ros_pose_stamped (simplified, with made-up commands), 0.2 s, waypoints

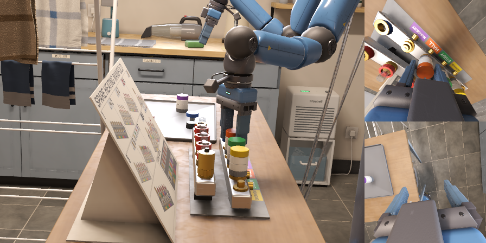R 518 -323 1073, 34 0 -94, 0 -100 0, 94. L 458 595 958, 0 0 -100, -53 85 0, 49. Base. Camera 581 1864 1338, 0 -96 -27, -100 -1 5
right_pose: {position: {x: 0.5181, y: -0.3229, z: 1.0726}, orientation: {x: 0.985, y: -0.001, z: 0.174, w: 0.000}}
right_gripper: {position: 0.0940}
left_pose: {position: {x: 0.4584, y: 0.5947, z: 0.9579}, orientation: {x: 0.277, y: -0.961, z: 0.000, w: 0.000}}
left_gripper: {position: 0.0491}
base: {forward: 0.0000, left: 0.0000, turn_left: 0.000}

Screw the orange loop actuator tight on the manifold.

right_pose: {position: {x: 0.5182, y: -0.3229, z: 1.0726}, orientation: {x: 0.985, y: -0.001, z: 0.174, w: 0.000}}
left_pose: {position: {x: 0.4584, y: 0.5945, z: 0.9576}, orientation: {x: 0.295, y: -0.956, z: 0.001, w: 0.000}}
left_gripper: {position: 0.0091}
base: {forward: 0.0001, left: 0.0000, turn_left: 0.000}
